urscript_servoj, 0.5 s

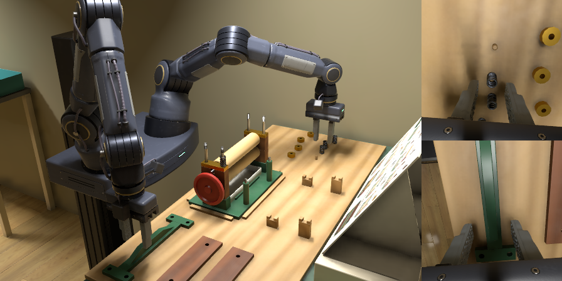R joints -16 30 -54 111 12 39 49, 377 -385 67, 0 0 -100, 100 0 0, 49. L joints -25 70 -79 76 54 71 45, 559 318 68, -1 0 -100, -100 0 1, 34. Torso joints 552. Base. Camera 995 -989 691, -50 76 -42, 84 54 -5
servoj([-0.2780, 0.5271, -0.9496, 1.9443, 0.2096, 0.6847, 0.8599]) # right
rq_move(141) # right
servoj([-0.4414, 1.2283, -1.3830, 1.3197, 0.9395, 1.2364, 0.7924]) # left
rq_move(175) # left
set_torso([0.552])
set_base([0.000, 0.000, 0.0000])

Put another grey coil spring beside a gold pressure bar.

servoj([-0.2781, 0.5278, -0.9495, 1.9436, 0.2097, 0.6855, 0.8602]) # right
servoj([-0.4394, 1.2327, -1.3761, 1.3288, 0.9452, 1.2199, 0.7867]) # left
